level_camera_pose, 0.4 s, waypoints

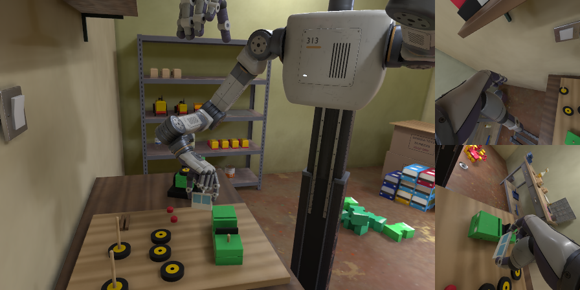R -33 407 786, 0 97 -23, 94 -8 -33, 40, tips 16 9 124, 15 83 125, 6 45 63, -10 42 56, -22 42 51. L -18 -35 505, 0 100 0, 55 0 84, 96, tips 15 12 123, 21 -106 124, 4 -106 125, -13 -107 122, -28 -104 102. Base. Camera 1351, 1 30 96, 100 -3 0
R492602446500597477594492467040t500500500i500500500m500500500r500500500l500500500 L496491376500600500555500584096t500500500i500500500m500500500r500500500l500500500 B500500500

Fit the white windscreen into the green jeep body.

R507602444506596471600494499025t502529495i502472494r500499501l501500500
